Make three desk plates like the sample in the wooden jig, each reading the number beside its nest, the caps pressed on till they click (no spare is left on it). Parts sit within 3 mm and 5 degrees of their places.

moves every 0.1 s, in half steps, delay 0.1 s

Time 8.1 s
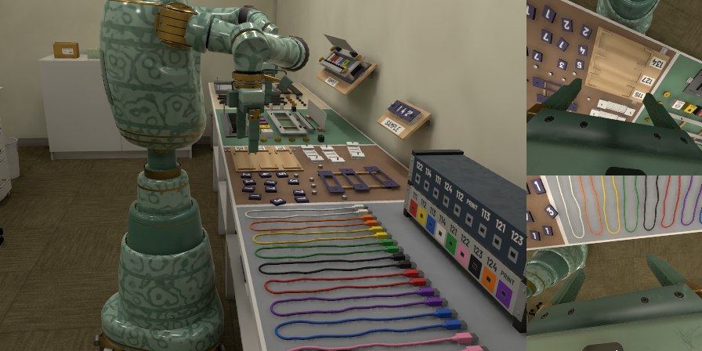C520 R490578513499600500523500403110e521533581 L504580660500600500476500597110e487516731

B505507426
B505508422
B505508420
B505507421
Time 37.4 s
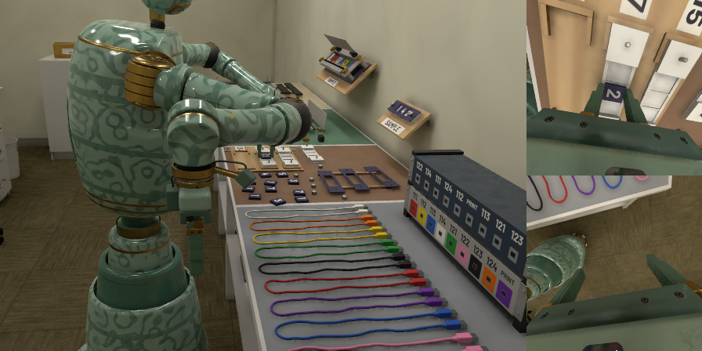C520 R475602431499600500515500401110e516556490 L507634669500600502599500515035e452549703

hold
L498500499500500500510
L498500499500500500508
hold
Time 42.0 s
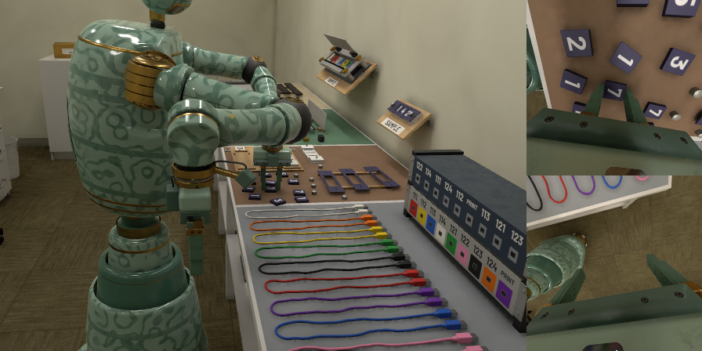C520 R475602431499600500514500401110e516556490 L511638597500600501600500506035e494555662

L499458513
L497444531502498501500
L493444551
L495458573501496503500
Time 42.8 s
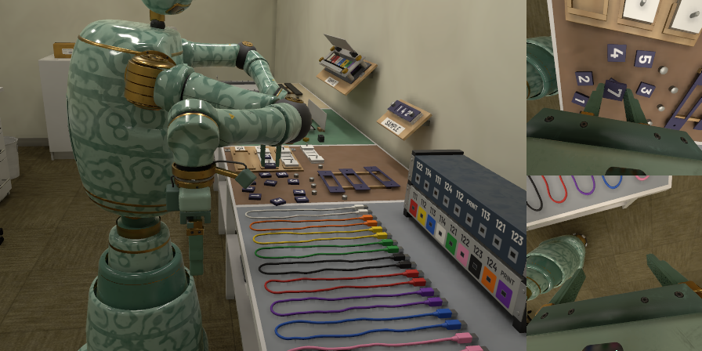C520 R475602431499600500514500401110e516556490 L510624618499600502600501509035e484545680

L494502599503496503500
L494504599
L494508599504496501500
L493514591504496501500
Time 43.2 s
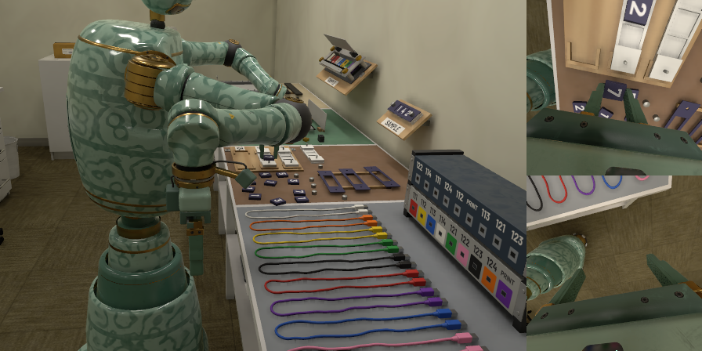C520 R475602431499600500514500401110e516556490 L509625639496600503599503512035e471545693

L494520581
L496522561502498501500
L498520540
L499512519502498501500
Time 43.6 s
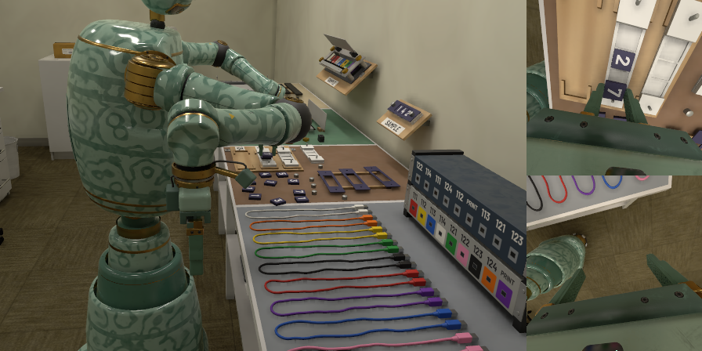C520 R475602431499600500514500401110e516556490 L508629657495600505599504514035e461547699

L500504506
hold
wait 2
L500500500
L500504500
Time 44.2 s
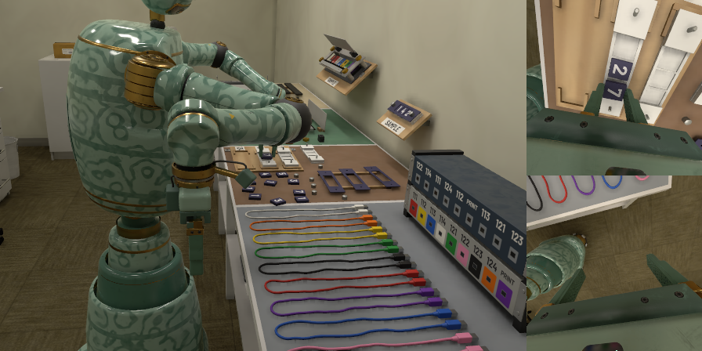C520 R475602431499600500514500401110e516556490 L508631659495600505599504515035e460547700

L500508500
L500510500
L500510500
L500508500
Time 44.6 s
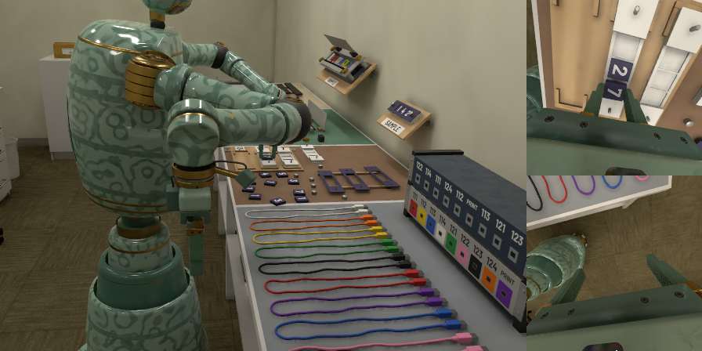C520 R475602431499600500515500401110e516556490 L508632659495600505599505515035e460548699

L503506499
L503504497
L501504498495500496500
L500504500491500490500
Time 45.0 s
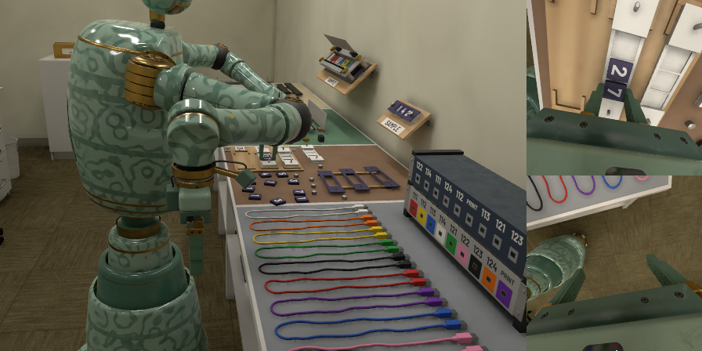C520 R475602431499600500515500401110e516556490 L508634659494600505599505515035e461549699

L499502502
L499500502499500497500
hold
hold
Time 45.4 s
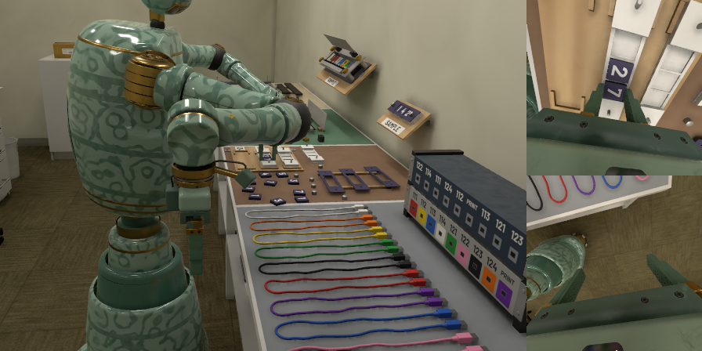C520 R475602431499600500514500401110e516556490 L508634659499600501599501515035e458550701

L500500500500500500510
L500500500500500500508
hold
hold
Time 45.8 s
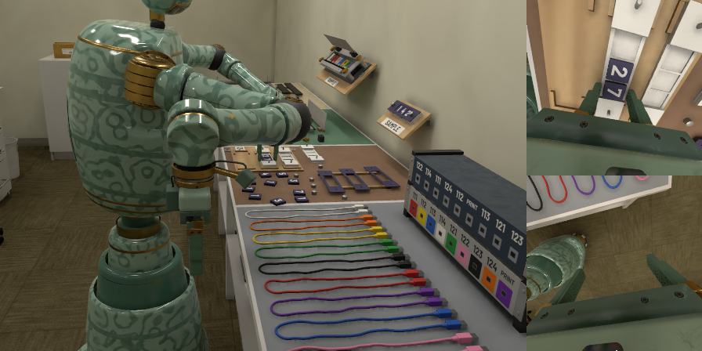C520 R475602431499600500514500401110e516556490 L508634659499600501599501515046e458550701

hold
hold
L498478495
L498460484500500500504
L495456457500504500500
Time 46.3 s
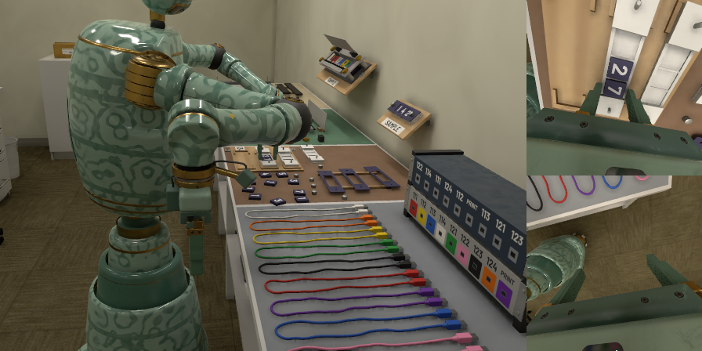C520 R475602431499600500515500401110e516556490 L508631658499600501599501515043e458549701

L490466432500506500500e534482483
L489480412500508500500e551486473
L489490401500508500500
L488498399500508500500
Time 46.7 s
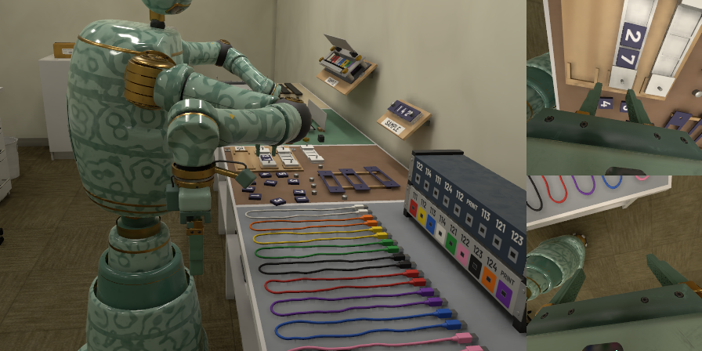C520 R475602431499600500514500401110e516556490 L506626643500600502599500510046e464546698

L487500401498508499500
L487500401498510499500
L489498399498508499500
L488500399499508502500
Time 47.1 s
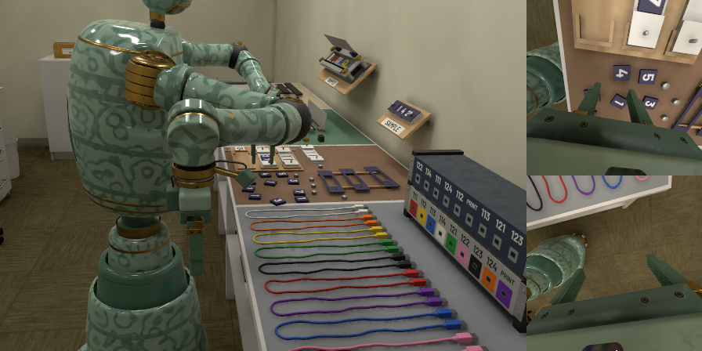C520 R475602431499600500514500401110e516556490 L504625622500600502600500504047e478546687

L488500399499508502500
L489502399498508499500
L489504401498508499500
L488508408498508499500
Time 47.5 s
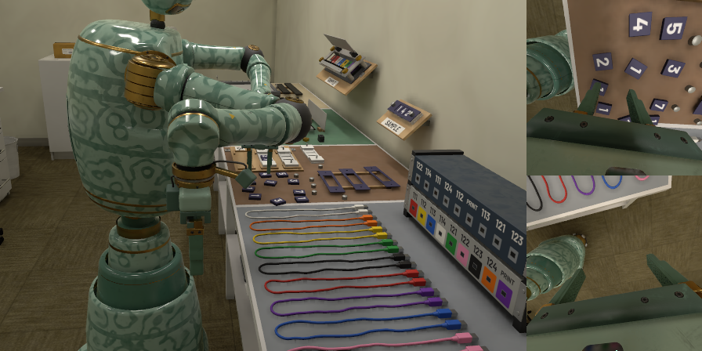C520 R475602431499600500514500401110e516556490 L501626600500600501600500498047e491547669

L489510417498508499500
L493514435498506499500
L494514455498504499500
L496510477
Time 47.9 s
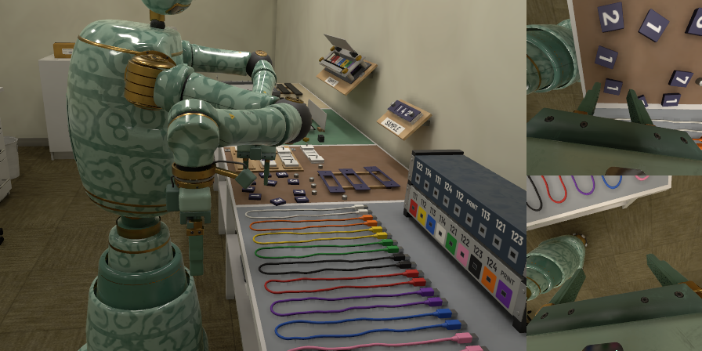C520 R475602430499600500514500401110e516556490 L500629583500600501600500493047e498550653

hold
L500500500500500500500
hold
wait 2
L499514502
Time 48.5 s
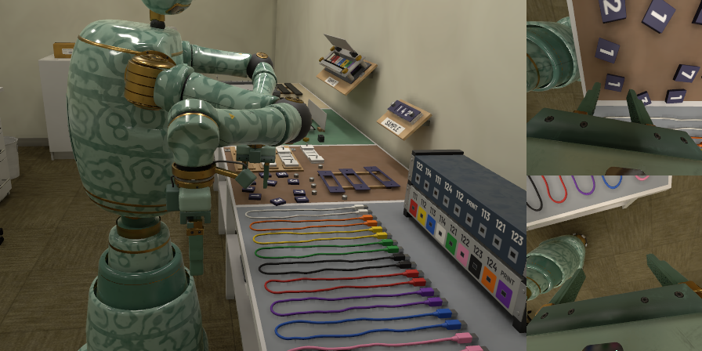C520 R475602431499600500514500401110e516556490 L499630582500600501600500492047e499551650

L499528502500498500500
L500534500500496500500
L500528500
L500520500
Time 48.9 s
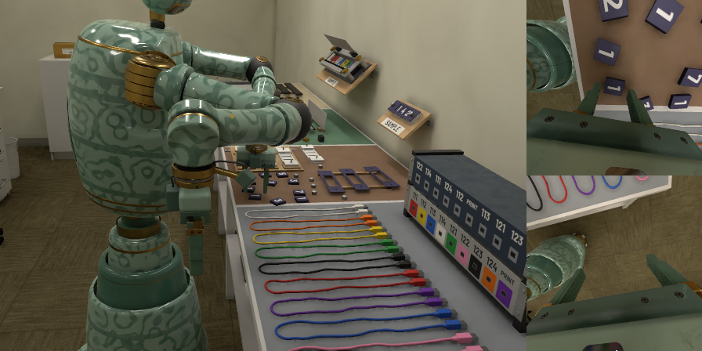C520 R475602431499600500514500401110e516556490 L499634582500600501600500494047e499555649

L499512502
hold
hold
hold
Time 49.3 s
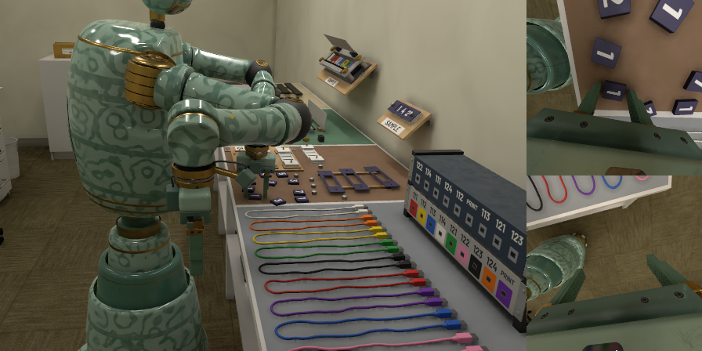C520 R475602431499600500514500401110e516556490 L499638582500600501600500494047e498557649

L500500500500500500480
hold
hold
hold
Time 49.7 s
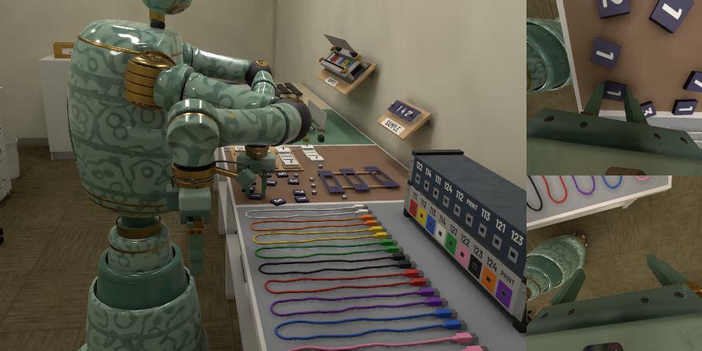C520 R475602431499600500514500401110e516556490 L500638582500600501600500494035e498557649

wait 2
L499476504
L502454511
L507442533500498500500
L513444556499496502500
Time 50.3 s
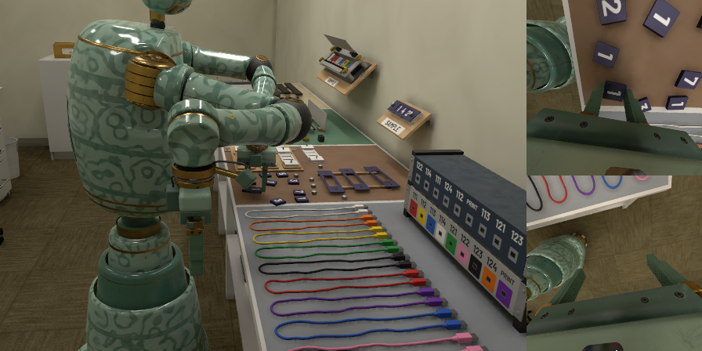C520 R475602430499600500514500401110e516556490 L500632584500600501600500494035e499553651

L520460581499494502500
L523482597499494502500
L525494602499494502500
L525498602499494502500
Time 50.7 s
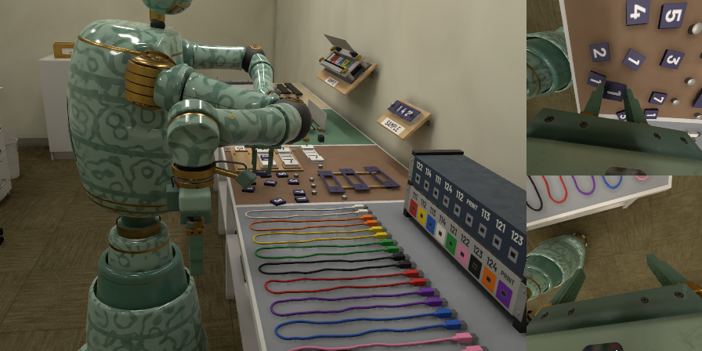C520 R475602431499600500514500401110e516556490 L504625601499600499600501499035e493547667

L527500603500494500500
L525500602500494500500
L525500602500494500500
L527498603499494502500
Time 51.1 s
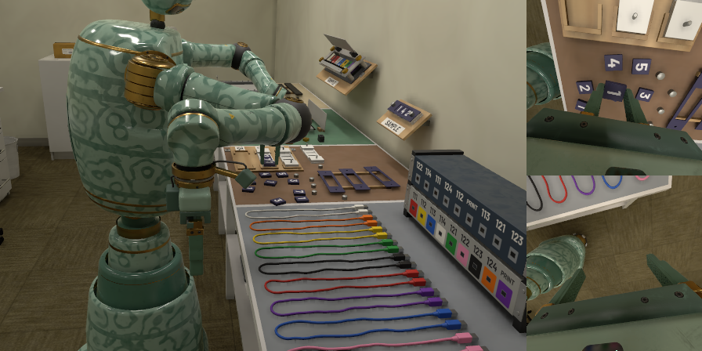C520 R475602431499600500514500401110e516556490 L510625623498600498600502503035e481546684

L527500603499494502500
L525500602500494500500
L524500604500494500500
L526500604500494500500
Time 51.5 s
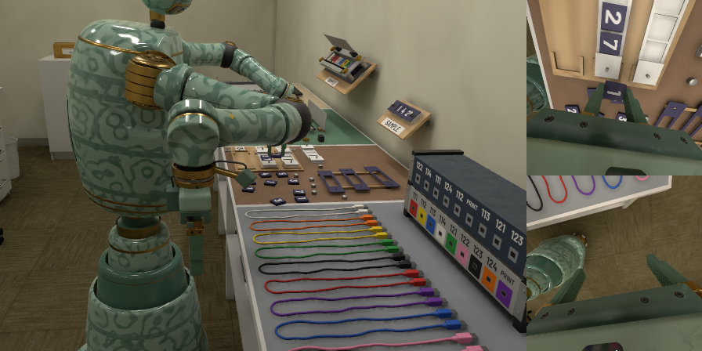C520 R475602431499600500514500401110e516556490 L516625646497600497600503507035e469547694

L525502602500494500500
L526506600500494500500
L524514593500494500500
L521520583500494500500
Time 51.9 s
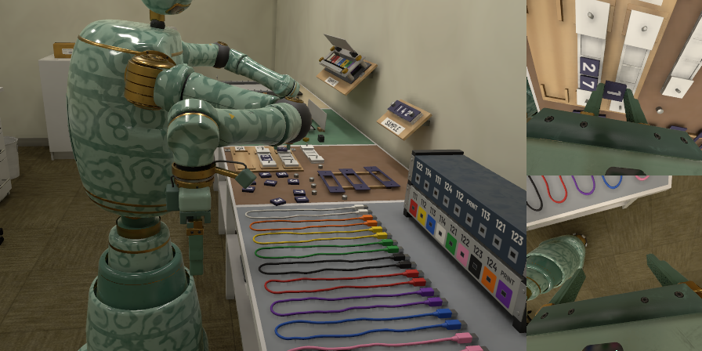C520 R475602431499600500514500401110e516556490 L522626667496600496599504512035e462548699

L516524564500496500500
L511522543
L505512519500498500500
hold
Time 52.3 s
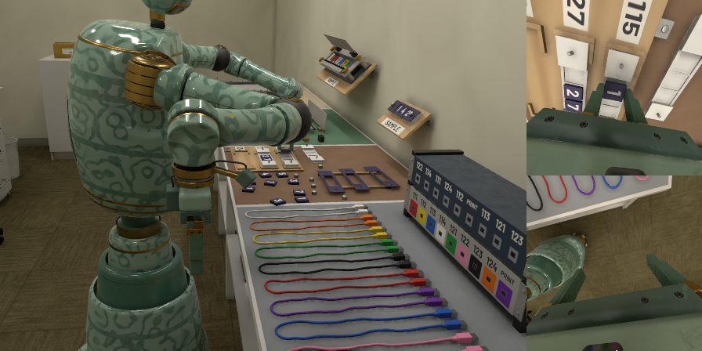C520 R475602431499600500514500401110e516556490 L525631680496600496599505514035e461550699

hold
L498500499
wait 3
L499506497
L499514497500502500500
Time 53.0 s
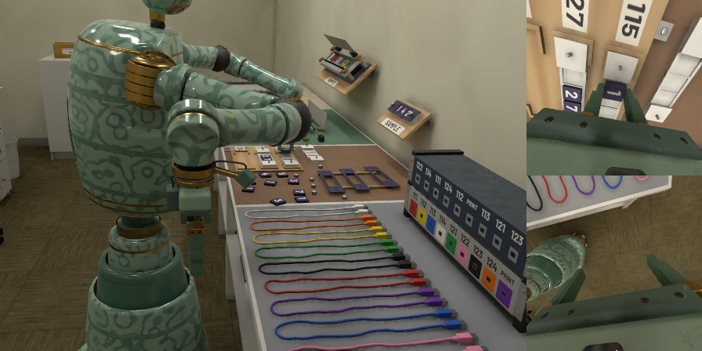C520 R475602431499600500514500401110e516556490 L525631680496600496599505515035e461551699

L498514499
L499510502
L501506503
hold
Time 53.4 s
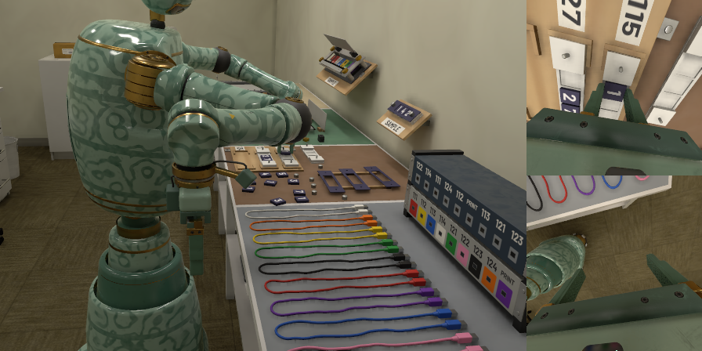C520 R475602431499600500515500401110e516556490 L525634680496600496599505514035e462552698

L499502502506500496500
L498504499511500494500
hold
L500500500503500499500
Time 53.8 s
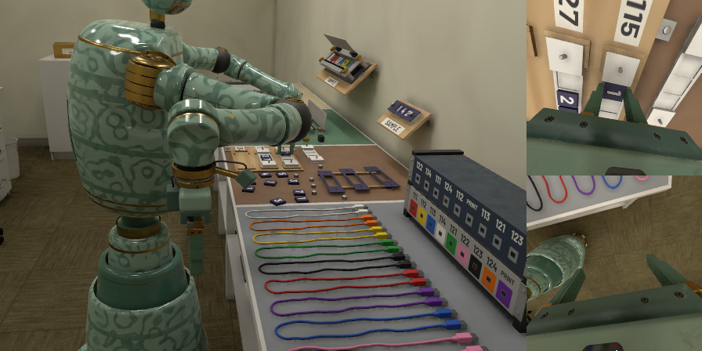C520 R475602431499600500514500401110e516556490 L525634680498600500599502514035e461552698

hold
L500500500
L498500499500500500510
L498500499500500500508
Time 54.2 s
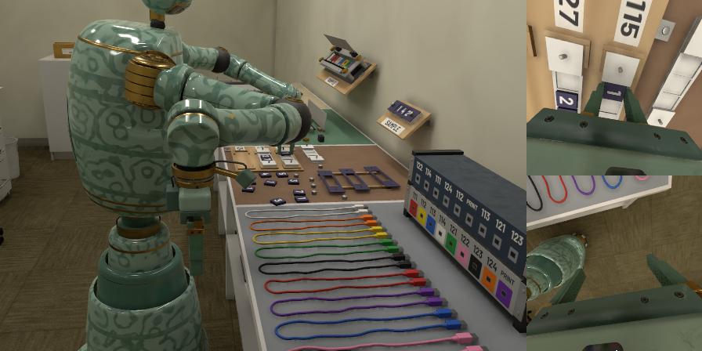C520 R475602431499600500515500401110e516556490 L525635680499600501599501514035e461552698

hold
hold
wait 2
L498478495e499484502
L496458483500502500504
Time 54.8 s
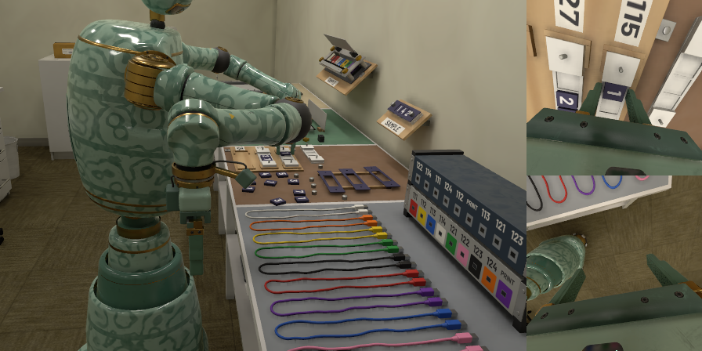C520 R475602431499600500514500401110e516556490 L525635680499600501599501514043e461552698

L491456456500506500500
L485466428500512500500
L481478409500518500500
L479490400500518500500
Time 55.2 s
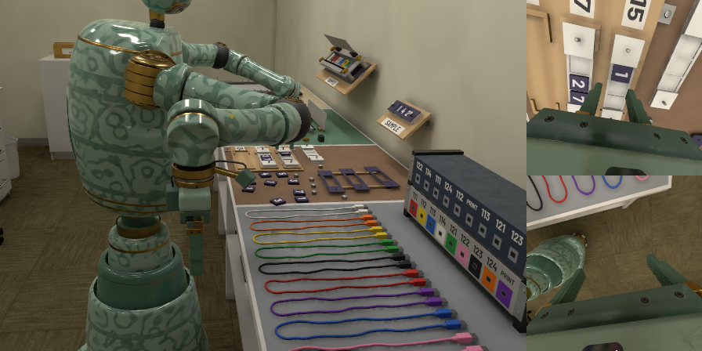C520 R475602431499600500514500401110e516556490 L523627671499600501600501509043e461548699

L480496396500518500500
L480500396498520499500e542496473
L478500395497518501500
L478500395499518502500
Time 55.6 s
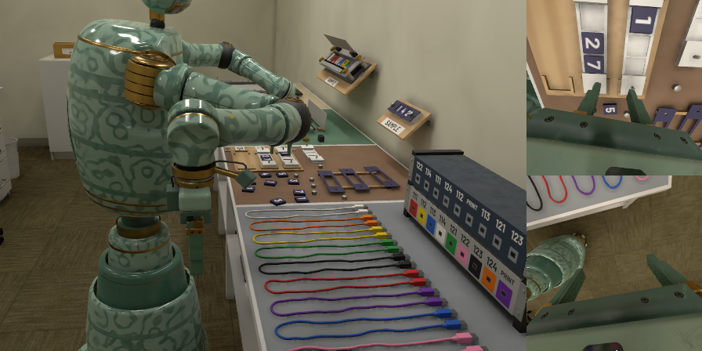C520 R475602431499600500515500401110e516556490 L519625649500600501600500495047e468547695

L478502395500518500500
L478504397498518499500
L479508404498518499500
L482512414500516500500
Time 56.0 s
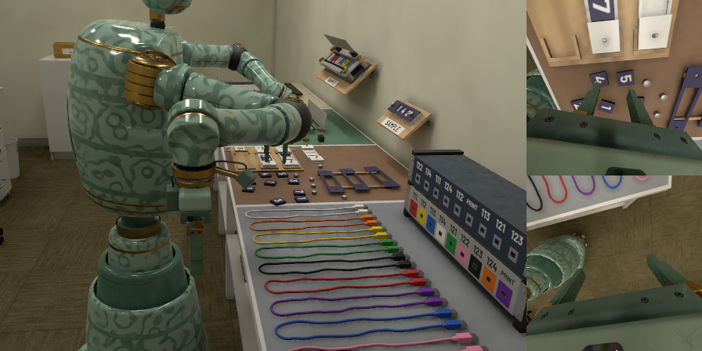C520 R475602431499600500514500401110e516556490 L514626627500600501598500482047e479548685

L485516432500512500500
L492516454498510499500
L496510477
hold
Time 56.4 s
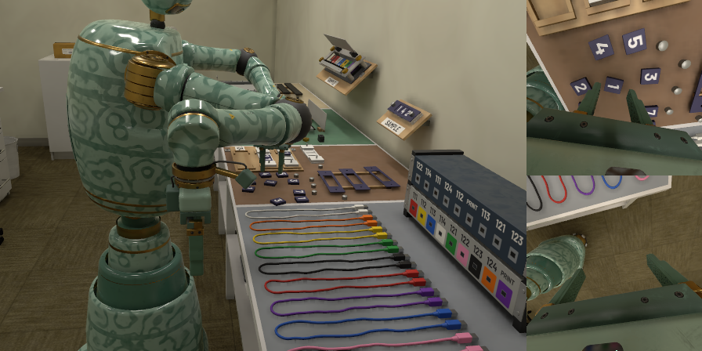C520 R475602430499600500515500401110e516556490 L511629612501600501596500472047e487551676

hold
hold
hold
L499514502
L499528502
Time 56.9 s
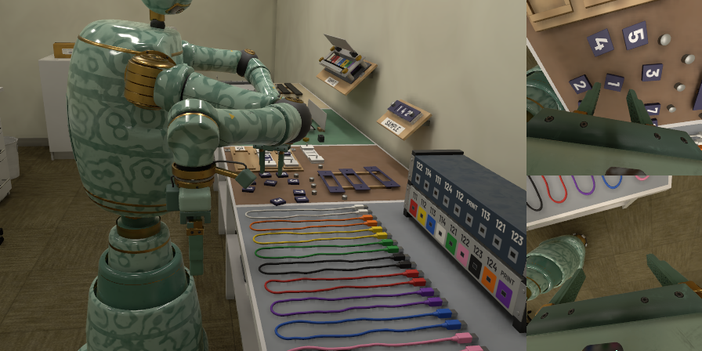C520 R475602431499600500514500401110e516556490 L511630611501600500596500472047e487551675

L497534501
L498530499
L498520499
L500512500
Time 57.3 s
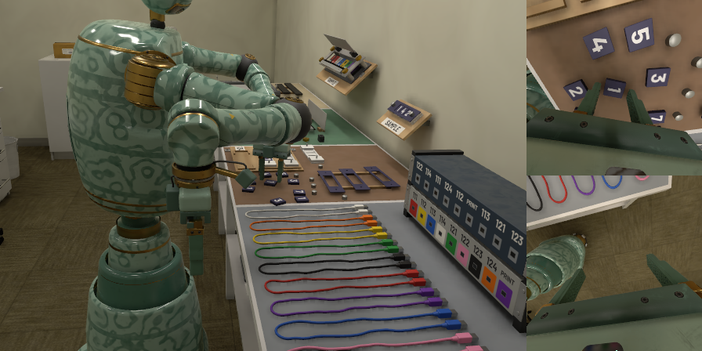C520 R475602431499600500514500401110e516556490 L511636611500600501596500472047e487556674

hold
hold
L500498500500500500480
hold
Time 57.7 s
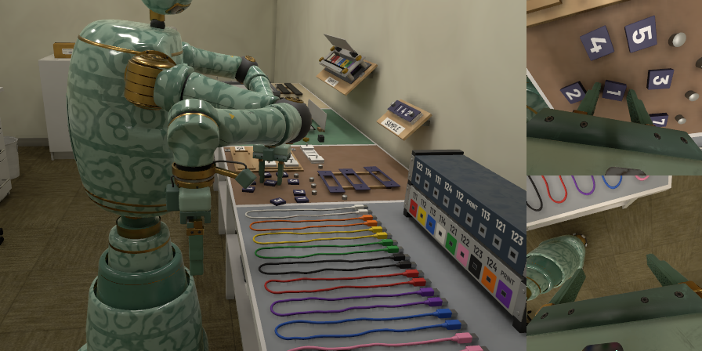C520 R475602431499600500514500401110e516556490 L511638611501600500596500472047e487557674

hold
L498500499
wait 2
L499478504
L502458511
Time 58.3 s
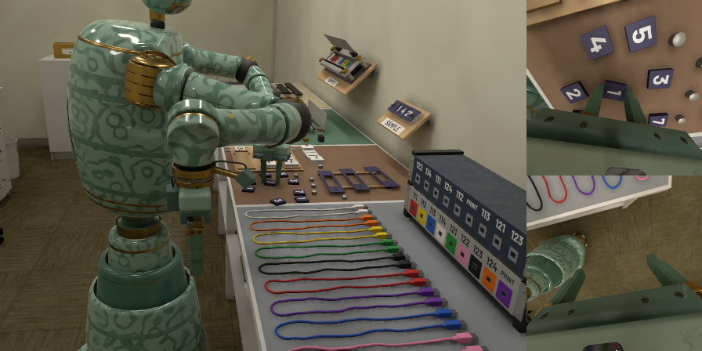C520 R475602431499600500514500401110e516556490 L511638611501600500596500472035e487557674

L506444528502494501500
L511444549503486503500
L517458573503482503500
L520478587502482501500
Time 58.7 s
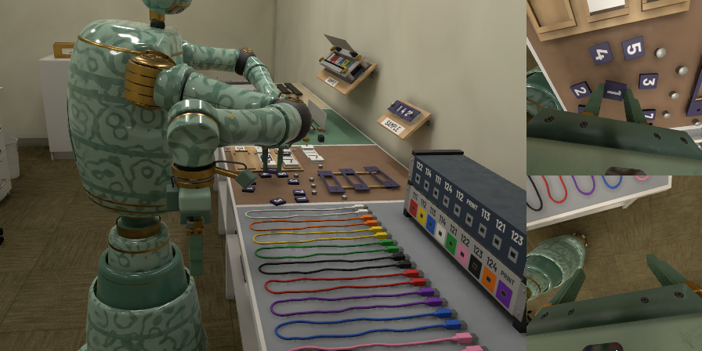C520 R475602430499600500514500401110e516556490 L513627617500600501597500476035e485549679

L522492594502482501500
L523496597504480501500
L523500597504480501500
L523502597504482501500
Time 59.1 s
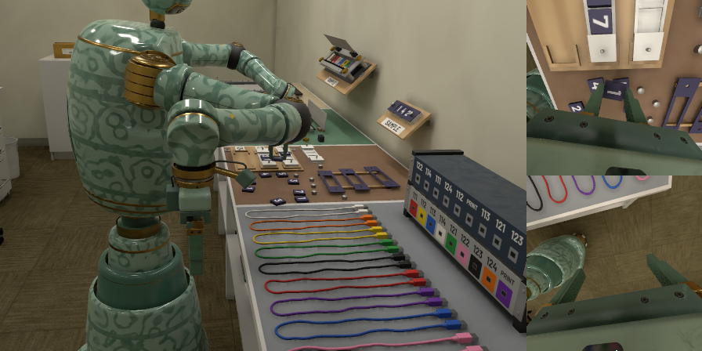C520 R475602431499600500514500401110e516556490 L517624637498600503600502490035e476547689

L523504597504482501500
L523506595502482501500
L520514587502482501500
L517522577504484501500
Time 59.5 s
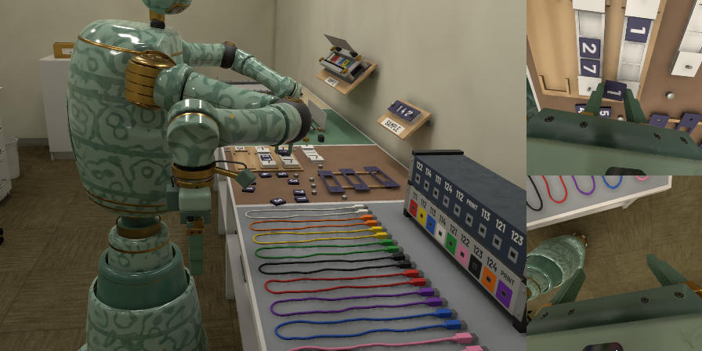C520 R475602431499600500514500401110e516556490 L523625657496600504600503504035e468547695

L514524559504488501500
L509520538502492501500
L504512519
L502504507500498500500
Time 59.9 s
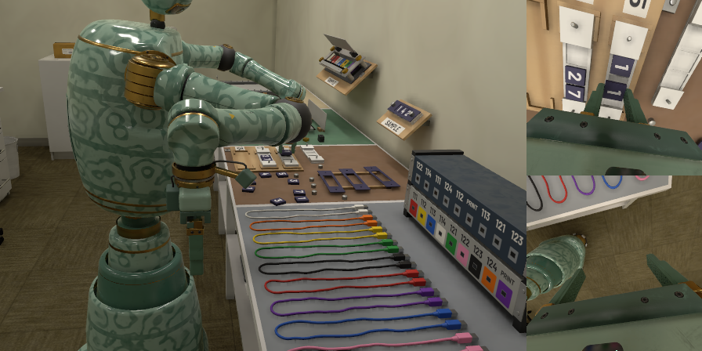C520 R475602431499600500514500401110e516556490 L526630670495600505599505514035e467550695

L500500500
hold
hold
hold
L501506498e503496499
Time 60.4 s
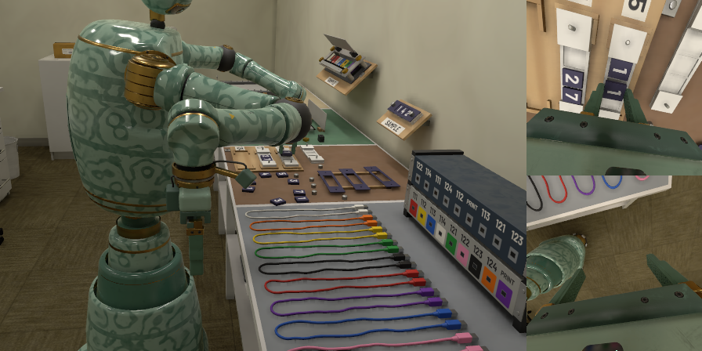C520 R475602431499600500514500401110e516556490 L526631671494600505599505514035e467550695

L501512498
L501512498
L500508500
L500504500
